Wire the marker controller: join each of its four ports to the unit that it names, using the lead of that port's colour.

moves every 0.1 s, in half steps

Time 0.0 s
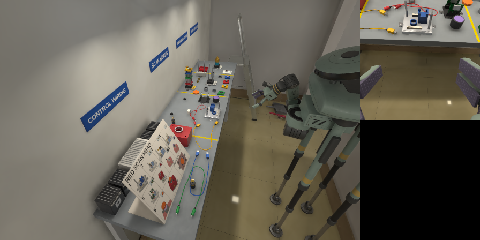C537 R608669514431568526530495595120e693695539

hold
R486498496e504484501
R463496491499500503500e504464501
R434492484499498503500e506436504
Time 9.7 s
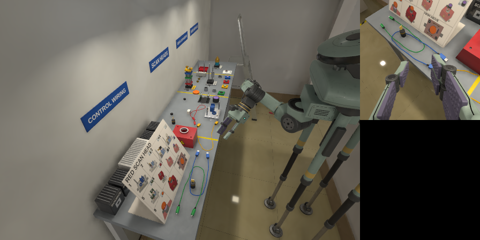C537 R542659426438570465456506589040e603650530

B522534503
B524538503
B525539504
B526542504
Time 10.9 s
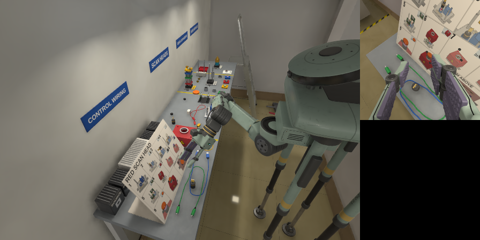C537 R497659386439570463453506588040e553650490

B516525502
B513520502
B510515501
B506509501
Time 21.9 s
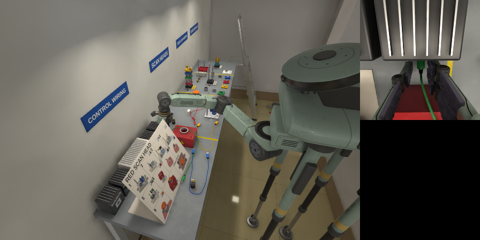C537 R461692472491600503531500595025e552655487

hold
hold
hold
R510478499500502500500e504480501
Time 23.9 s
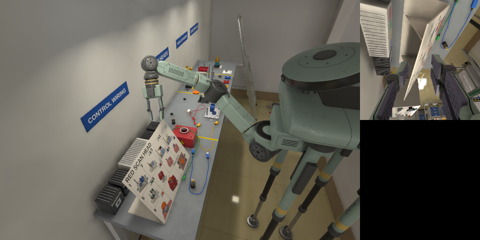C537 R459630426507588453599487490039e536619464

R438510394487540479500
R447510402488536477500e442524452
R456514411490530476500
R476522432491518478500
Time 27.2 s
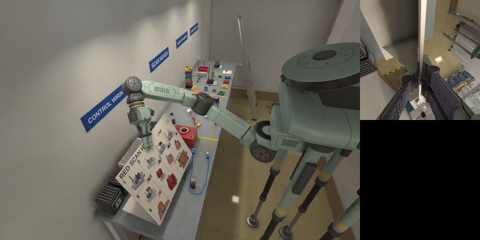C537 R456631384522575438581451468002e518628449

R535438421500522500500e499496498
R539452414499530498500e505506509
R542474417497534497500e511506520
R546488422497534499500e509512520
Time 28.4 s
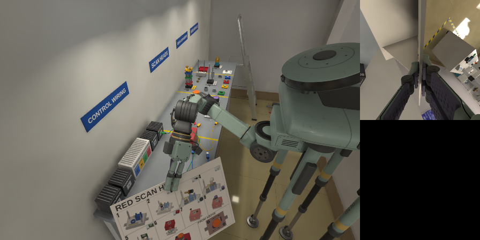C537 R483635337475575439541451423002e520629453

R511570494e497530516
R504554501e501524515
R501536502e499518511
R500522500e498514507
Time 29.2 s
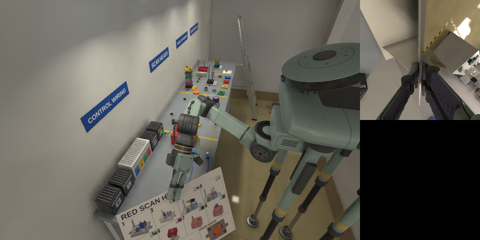C537 R484646337475575439540450423002e519635456

R503508497500500500524
hold
R501506497
hold
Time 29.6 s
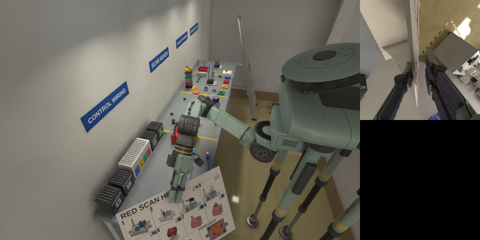C537 R484647337475575439540451423019e519635456

hold
hold
hold
hold
R505482515
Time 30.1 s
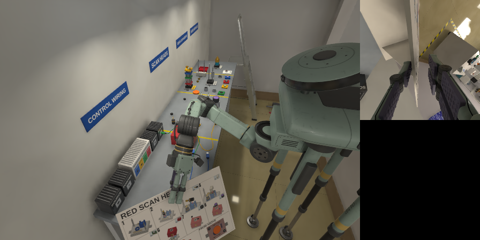C537 R484647337475575439540450423030e519635456

R511460534
R518440555503500501500
R517436572509500508500e538474532
R502462583525498524500e547464533
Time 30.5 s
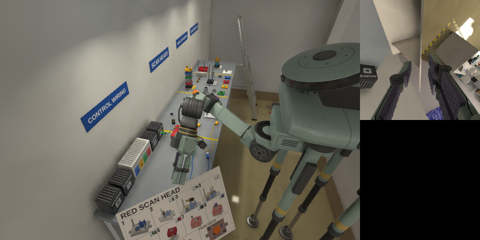C537 R487635350471576442543456421030e525632461

R482498592540496538500e549466532
R471520592550496543500e550466530
R469526590552496544500e535486524
R468528588554496543500e522504522
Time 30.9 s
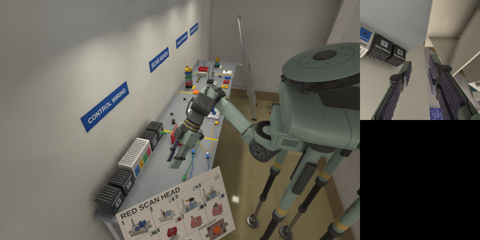C537 R482638367451580466552495415030e534627468

R467528591555496541500
R469528592557496538500
R474530595558496536500e539502529
R482540600557492527500e535526537
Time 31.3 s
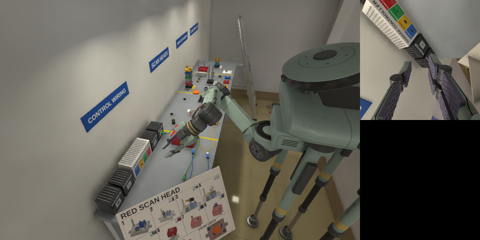C537 R476645390427569499548550428030e542627474

R495552607555490514500
R513560605545486496500
R530566598536482482500
R539572594532480470500e584526544
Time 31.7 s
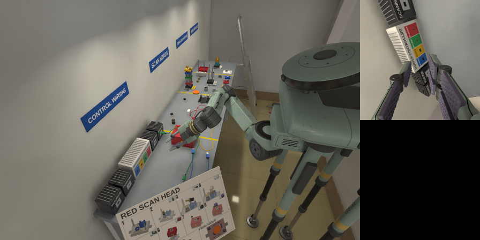C537 R478657410428569511556566450030e554636484

R544572589528478463500e585516535
R554572581522476453500e570520528
R560570569515476444500
R562566553510476440500
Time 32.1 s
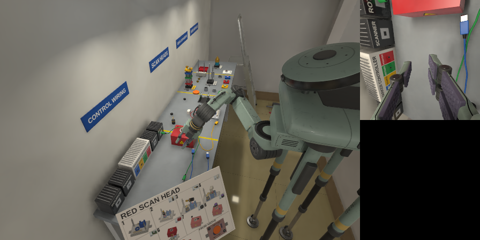C537 R491674429456589513586545475030e569641490

R564560540506476435500e505502503
R560552529503480438500e504470494
R557548526500482443500e500474494
R540542519498486461500e497494497
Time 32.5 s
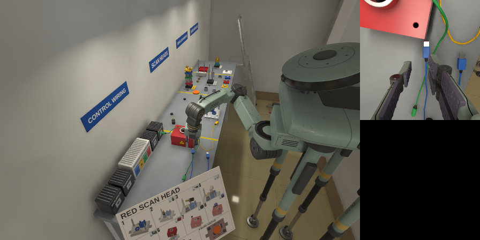C537 R502684434491599511599510488030e571639490

R522538510497492478500e499496498
R508522504499498492500e501490497
R502506499501500497500
hold
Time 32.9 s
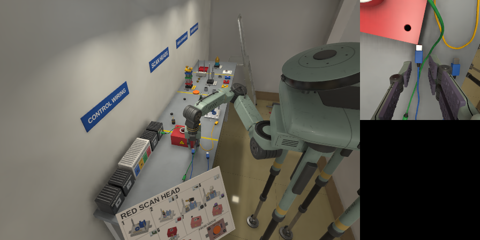C537 R505689436501600510600500492030e571638490

R500500500
R500502500
R496516499500504500500
R491532499500506500500
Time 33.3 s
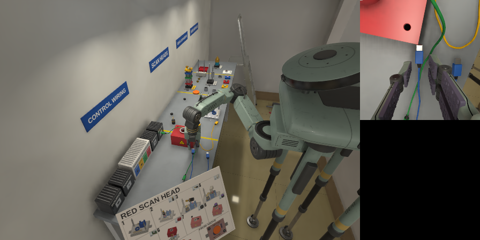C537 R504692436501600510600500490030e571639490

R491538499500504500500
R493536498
R487524500
R480512502
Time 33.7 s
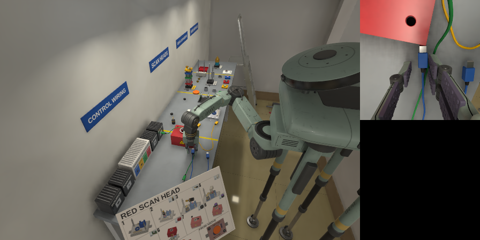C537 R503698435502600510599499489030e568642491

R472504505e484496495
R472502503
R479504501
R490510501
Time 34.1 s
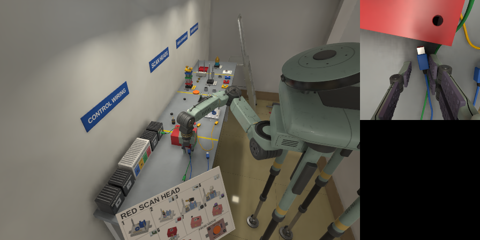C537 R497699436502600510599499489030e564642489

hold
hold
hold
hold
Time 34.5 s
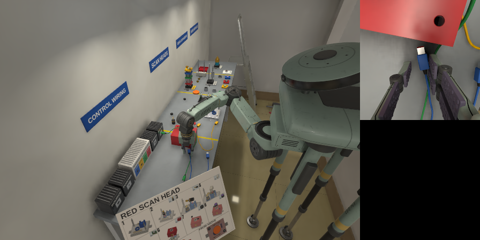C537 R497699436502600509599499489030e564642490

R500506500
R500506500501496502500
R502504499501494502500
hold
R504504501500496500500
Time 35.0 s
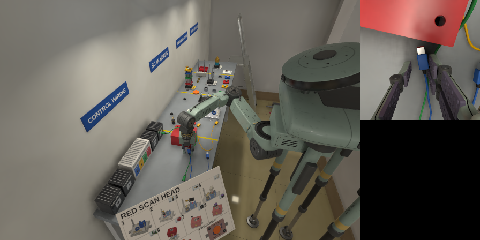C537 R497699436501600509600500492030e565643490

R504504501500494500500
R504502499503494501500
R502502499503494501500
R503502501500494500500
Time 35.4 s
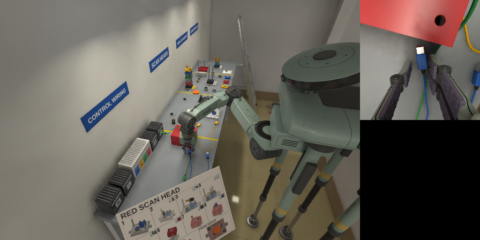C537 R498699436500600510600500496029e565643490

R504500501500494500500
R504500501500496500500
R504500499500496500500
R502500499500494500500
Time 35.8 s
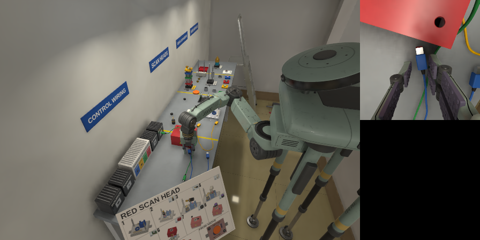C537 R499699436500600509600500499029e566643490

R502500499500494500500
R502500499500494500500
R504500499
R502500499500498500500
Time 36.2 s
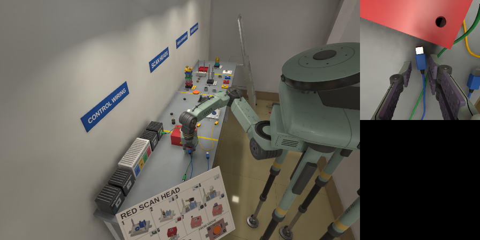C537 R499699436500600509600500503030e566644490

hold
hold
R500500500500500500470
hold
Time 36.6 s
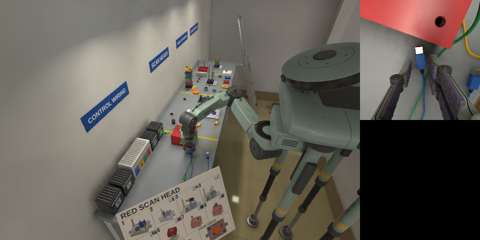C537 R499699436500600509600500504029e566644490

hold
hold
hold
hold
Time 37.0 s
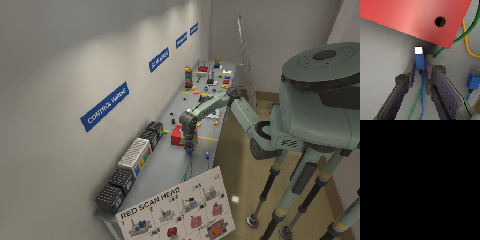C537 R499699436500600509600500504016e566644490

hold
hold
hold
hold
R496484499500498500500
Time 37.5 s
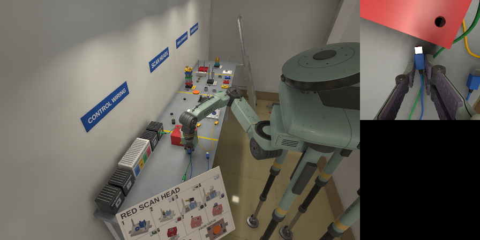C537 R499699436500600509600500504016e566644490

R487472500500496500500
R463476495500490500500e470482487
R439490493500484500500
R430500491500480500500
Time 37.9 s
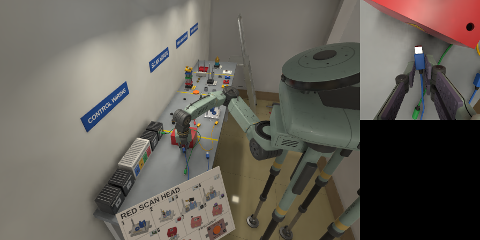C537 R490694435499600509599499513016e560641488

R439510493501482502500
R463518495501490502500
R487524498501496502514
R498516501
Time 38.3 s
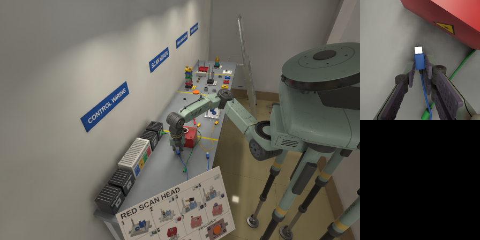C537 R483698434498600509598500520020e553644486

R500506500
hold
hold
hold
R500500500500498500500
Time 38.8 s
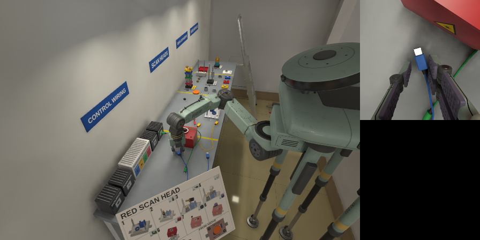C537 R483698434498600509598500520030e553645486

R502502499500496500500
R502502499500494500500
R501500502500494500500
R501500502500494500500
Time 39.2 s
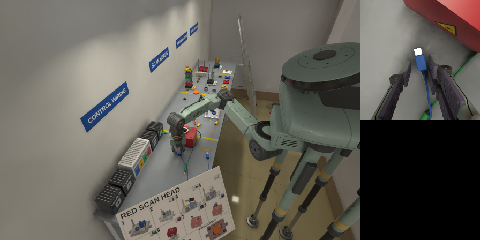C537 R483699434498600509597500524030e553645486

R500502500500494500500
R502502499500494500500
R502500499500496500500e502494499
R500500500500496500500
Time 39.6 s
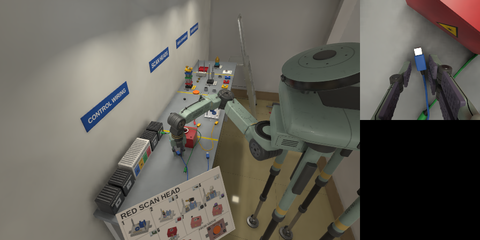C537 R483699434497600509596500527030e554645486

R500500500500494500500
R502502499500494500500
R502502499500494500500
R502502499500494500500
